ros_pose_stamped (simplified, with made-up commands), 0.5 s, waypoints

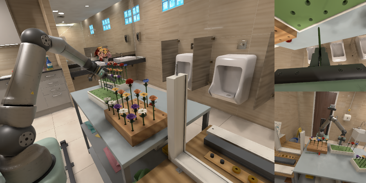R 589 312 311, 69 -27 -67, 37 93 0, 5. Base. Camera 195 -580 566, 52 78 -35, 81 -58 -10
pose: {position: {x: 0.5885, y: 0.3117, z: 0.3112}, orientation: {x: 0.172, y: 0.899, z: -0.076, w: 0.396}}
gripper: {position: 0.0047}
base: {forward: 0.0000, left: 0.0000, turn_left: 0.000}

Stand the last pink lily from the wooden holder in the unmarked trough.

pose: {position: {x: 0.5825, y: 0.3416, z: 0.2862}, orientation: {x: 0.118, y: 0.907, z: -0.050, w: 0.402}}
gripper: {position: 0.0000}
base: {forward: 0.0000, left: -0.0001, turn_left: 0.000}
